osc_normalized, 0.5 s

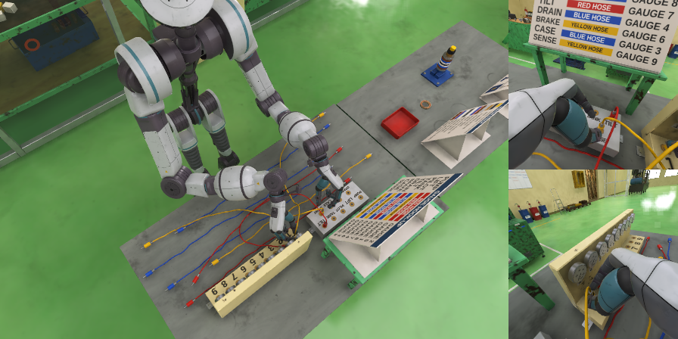R 718 -37 100, 54 25 -81, 34 -94 -6, 4, tips 22 39 152, 24 73 154, 8 54 92. L 698 166 107, 28 -53 -80, -85 -53 5, 14, tips 21 -34 153, 23 -82 154, 9 -54 93. Base. Camera 1021 -468 1580, -38 30 -88, 62 78 0

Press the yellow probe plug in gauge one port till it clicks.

[0.007, 0.000, -0.015, 0.004, -0.009, 0.001, 1.00, -0.001, 0.048, 0.001, 0.005, -0.045, 0.000, 0.000, 0.000, 0.000, 0.000, 0.000, 0.000, 0.000, 0.000, 0.000, 0.76, 0.000, 0.000, 0.000, 0.000, 0.000, 0.000, 0.000, 0.000, 0.000, 0.002, 0.001, 0.001]
